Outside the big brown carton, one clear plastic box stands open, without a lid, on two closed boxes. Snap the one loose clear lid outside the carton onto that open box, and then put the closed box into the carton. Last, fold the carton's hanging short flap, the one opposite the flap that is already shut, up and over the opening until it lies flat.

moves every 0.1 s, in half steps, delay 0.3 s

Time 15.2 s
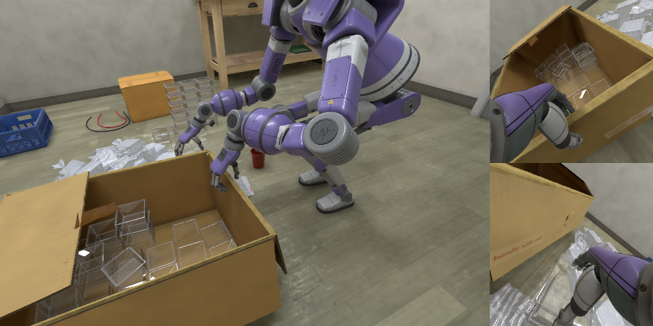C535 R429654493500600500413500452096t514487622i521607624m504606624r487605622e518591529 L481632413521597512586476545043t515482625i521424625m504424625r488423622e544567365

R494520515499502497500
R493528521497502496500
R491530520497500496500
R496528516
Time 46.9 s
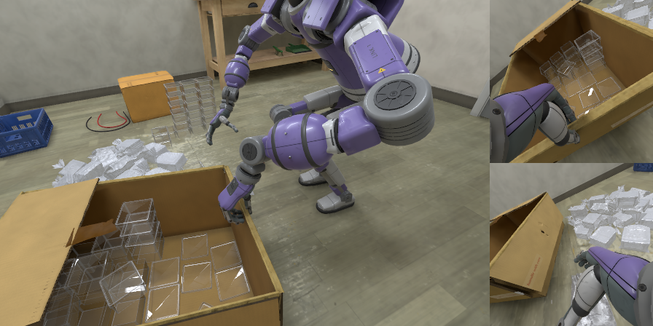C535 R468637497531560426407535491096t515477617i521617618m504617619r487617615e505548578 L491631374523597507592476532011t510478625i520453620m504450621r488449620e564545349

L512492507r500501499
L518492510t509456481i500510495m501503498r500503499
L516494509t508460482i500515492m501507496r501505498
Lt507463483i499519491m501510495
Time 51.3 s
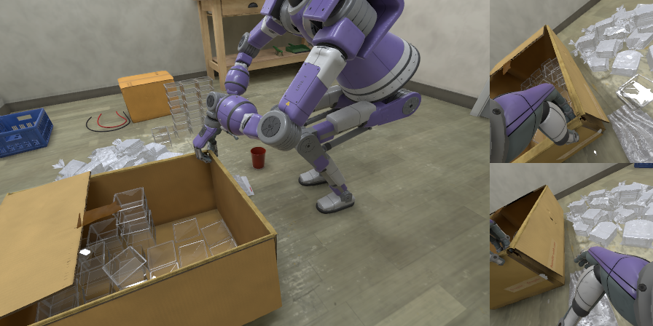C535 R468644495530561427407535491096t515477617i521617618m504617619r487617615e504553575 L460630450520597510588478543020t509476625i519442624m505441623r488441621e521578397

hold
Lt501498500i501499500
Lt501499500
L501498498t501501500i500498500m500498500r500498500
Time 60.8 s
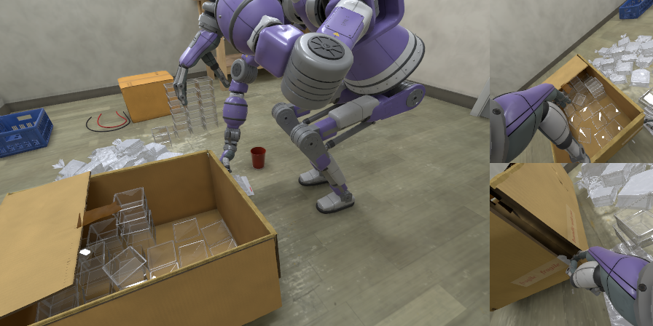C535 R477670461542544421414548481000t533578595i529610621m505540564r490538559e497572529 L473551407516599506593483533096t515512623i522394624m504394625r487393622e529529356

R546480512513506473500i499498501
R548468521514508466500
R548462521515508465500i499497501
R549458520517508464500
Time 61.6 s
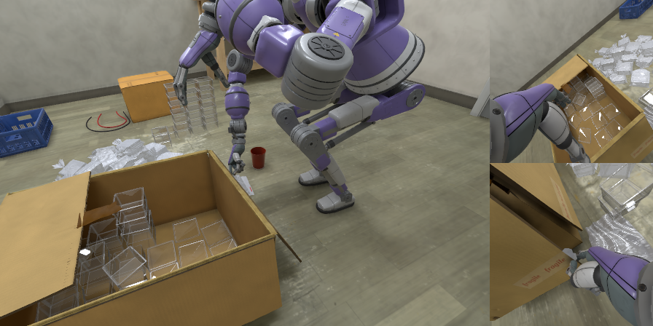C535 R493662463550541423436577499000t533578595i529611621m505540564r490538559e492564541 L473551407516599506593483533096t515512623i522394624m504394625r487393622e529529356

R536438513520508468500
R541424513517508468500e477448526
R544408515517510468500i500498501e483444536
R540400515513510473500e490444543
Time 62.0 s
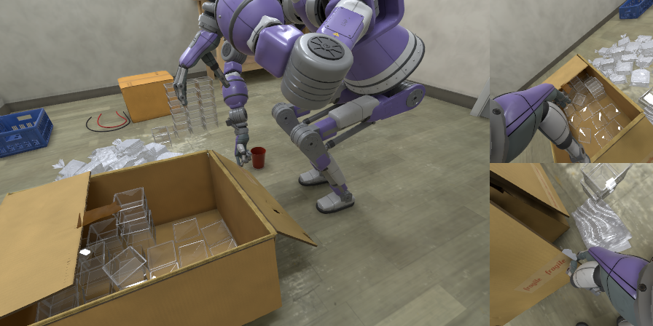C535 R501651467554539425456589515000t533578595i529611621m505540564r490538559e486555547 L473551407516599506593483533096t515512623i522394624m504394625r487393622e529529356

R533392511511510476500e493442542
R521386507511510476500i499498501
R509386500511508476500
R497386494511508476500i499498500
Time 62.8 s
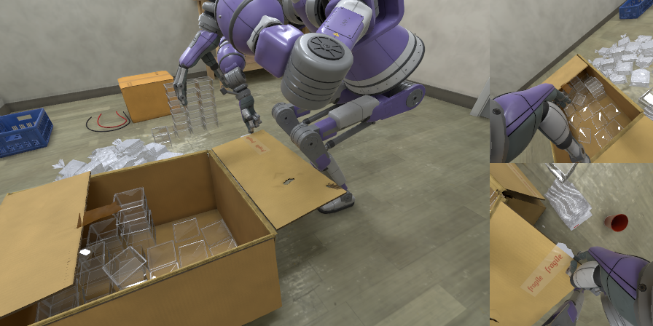C535 R510608471556534424494593537000t533578595i529612621m505540564r490538559e482532561 L473551407516599506593483533096t515512623i522394624m504394625r487393622e529529356

R442402468510508478500
R436406463509508480500i499495502
R431412460508508481500
R427416458505506487500i500497501
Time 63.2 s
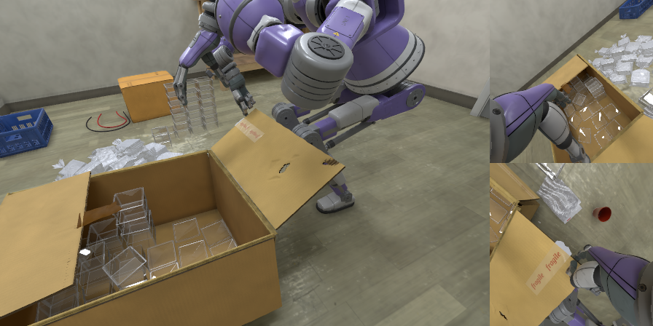C535 R502587467556531423511589545000t533578595i528609621m505540564r490538559e479520561 L473551407516599505593483533096t515512623i522394624m504394625r487393622e529529356

R425420459500502496500
R427426462490496510500e484466471
R432436465480492523500
R438454468477492530500i501499500
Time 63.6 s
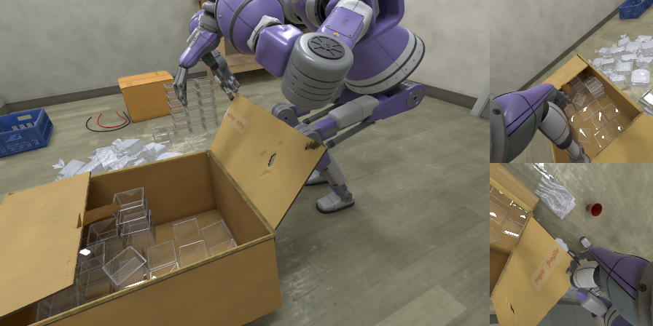C535 R488568459556530422523584549000t533578595i528607622m505540564r490538559e475513555 L473551407516599505593483533096t515512623i522394624m504394625r487393622e529529356

R438472468477492533500
R434484466479494534500t499500499
R432494465479494534500t497501499i503498501
R431506467479492534500i504499501e492506482
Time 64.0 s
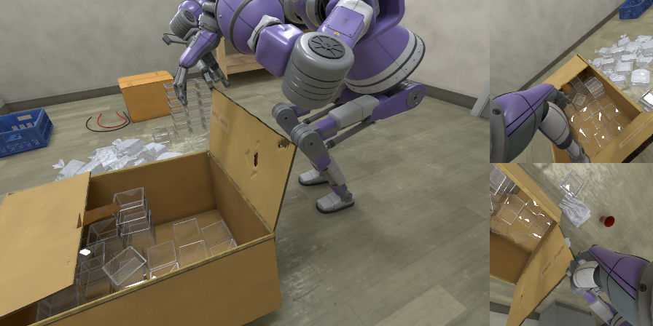C535 R474557452555529421507592538000t534578595i526609621m505540564r490538559e472508550 L473551407516599505593483533096t515512623i522394624m504394625r487393622e529529356

R433520468479492534500t499500500e492512482
R436532467481494535500t501500500
R437548466484494534500i502501500
R441568466489496533500
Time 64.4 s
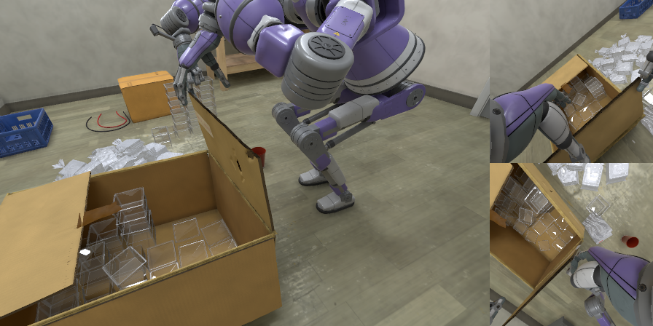C535 R460556445552530420482595524000t532578594i529608622m505540564r490538559e470509546 L473551407516599505593483533096t515512623i522394624m504394625r487393622e529529356

R447584467493500530500i501502499
R460596465499504522500i500502499e491538454
R470604463506508515500i500503499e491534445
R482608465510510510500i499504499e493536442
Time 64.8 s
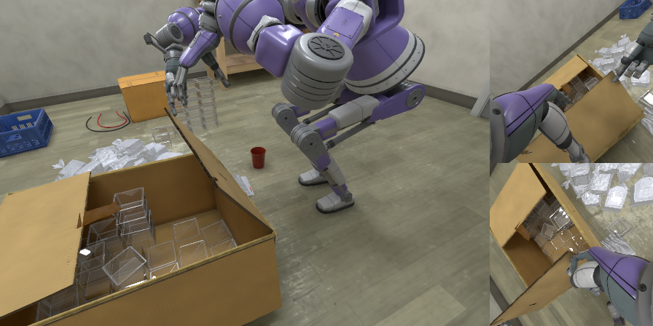C535 R447568438549534419458590513000t533578594i530607623m505540564r490538559e468515541 L473551407516599505593483533096t515512623i522394624m504394625r487393622e529529356

R495608472511512508500e498538449
R507600479510512508500i499503499e501534457
R512588486508510507500i499503499e503528465
R513568493507508504500i499502499
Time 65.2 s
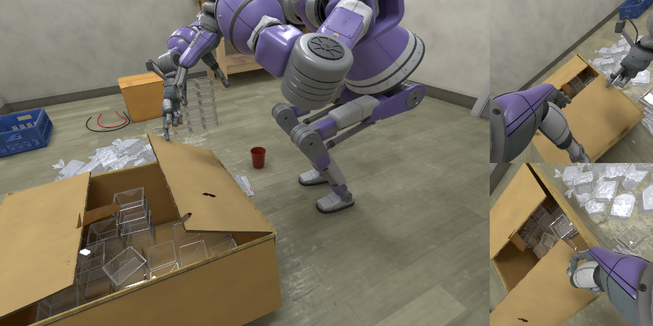C535 R441589431541541419450585518000t533578594i530609622m505540564r490538559e467523530 L473551407516599505593483533096t515512623i522394624m504394625r487393622e529529356

R514548496505506503500
R508528498504504502500
Ri499501499
hold
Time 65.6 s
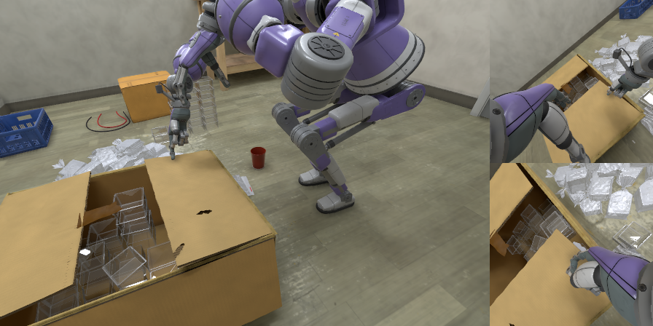C535 R443606428535547419448582525000t533578594i529611621m505540564r490538559e467529523 L473551407516599505593483533096t515512623i522394624m504394625r487393622e529529356

Ri499500499
hold
R500504500
R500510500i500499501
R500512500i501501500
R503512499i501501501
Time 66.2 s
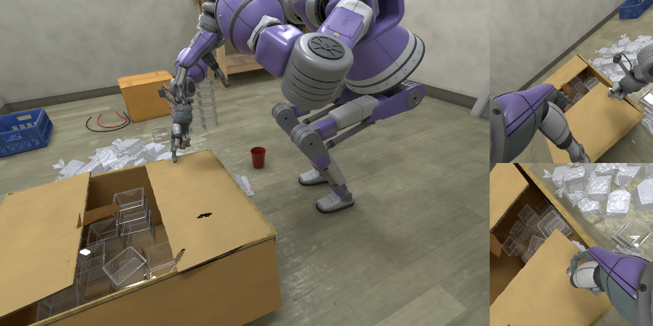C535 R443608428533548419448581527000t533578594i528611620m505540564r490538559e467531521 L473551407516599506593483533096t515512623i522394624m504394625r487393622e529529356

R501512498i500499501
R500514500i500499501
R500514500
R503516499
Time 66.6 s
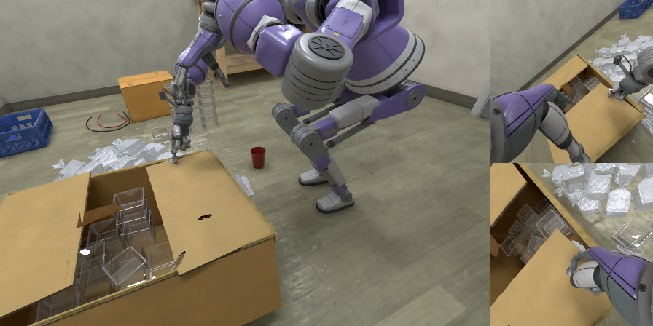C535 R443610428533548419448581527000t533578594i529611621m505540564r490538559e468532521 L473551407516599506593483533096t515512623i522394624m504394625r487393622e529529356

R503498499i499503499
Ri499507497
Ri498507497
Ri499504498
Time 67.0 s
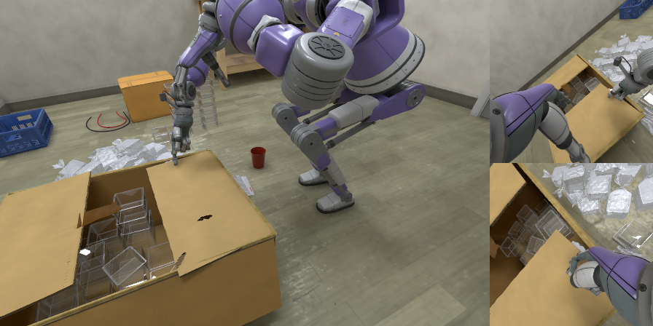C535 R443612428532549419447580527000t533578594i530604624m505540564r490538559e468533520 L473551407516599505593483533096t515512623i522394624m504394625r487393622e529529356

hold
Ri499504499
R502494505
R500482512
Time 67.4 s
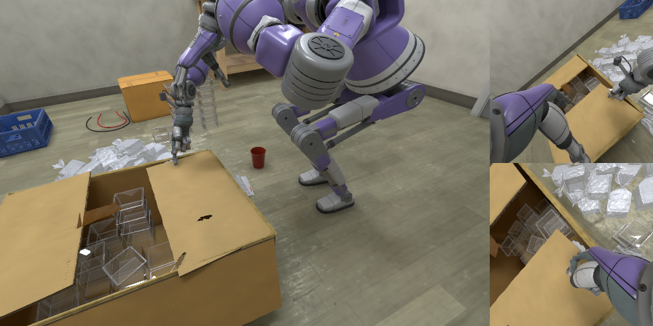C535 R443611428533548419447581527000t533578594i529608622m505540564r490538559e468533521 L473551407516599506593483533096t515512623i522394624m504394625r487393622e529529356

R500462521i499503499
R499442531i500499500
R500428538i501498500e495450552
R498420542e498446554
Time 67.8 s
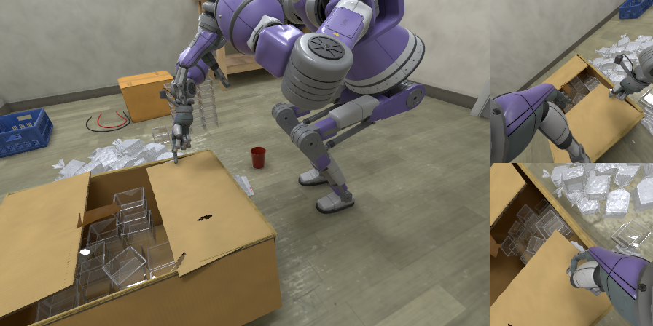C535 R443609429533548419448581527000t533578594i528612621m505540564r490538559e468532522 L473551407516599506593483533096t515512623i522394624m504394625r487393622e529529356

R498418545i501499500e503448557
R499424543
R500440534
R499456522
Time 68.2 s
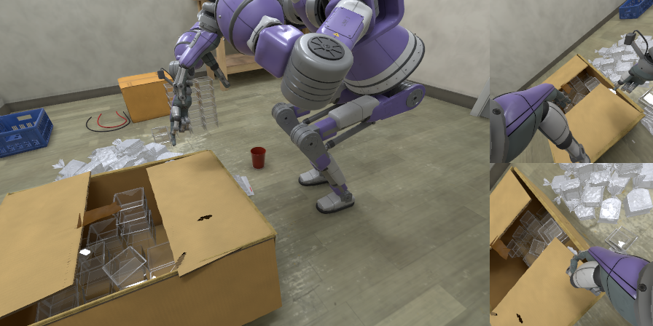C535 R443594438533548419448581527000t533578594i529610621m505540564r490538559e467522532 L473551407516599506593483533096t515512623i522394624m504394625r487393622e529529356

R500474513
R499488506
hold
hold
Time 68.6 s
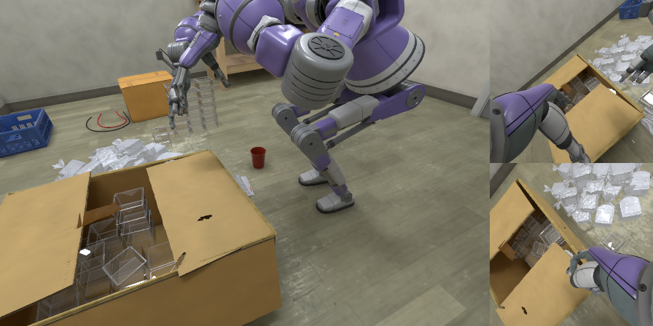C535 R443582444533548419448581527000t533578594i529610621m505540564r490538559e469515541 L473551407516599506593483533096t515512623i522394624m504394625r487393622e529529356

hold
hold
hold
hold
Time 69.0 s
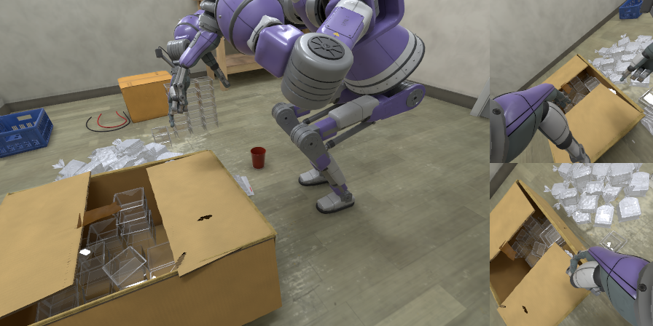C535 R443581445533548419448581527000t533578594i529610621m505540564r490538559e469515543 L473551407516599506593483533096t515512623i522394624m504394625r487393622e529529356

hold
hold
hold
hold
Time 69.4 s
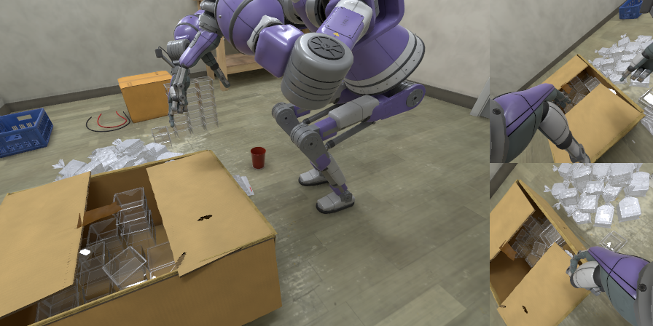C535 R443581445533548419448581527000t533578594i529610621m505540564r490538559e469515542 L473551407516599506593483533096t515512623i522394624m504394625r487393622e529529356

hold
hold
hold
hold
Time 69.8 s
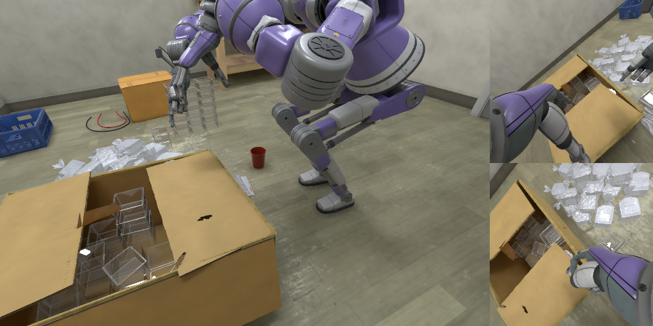C535 R443581445533548419448581527000t533578594i529610621m505540564r490538559e469515542 L473551407516599506593483533096t515512623i522394624m504394625r487393622e529529356

done
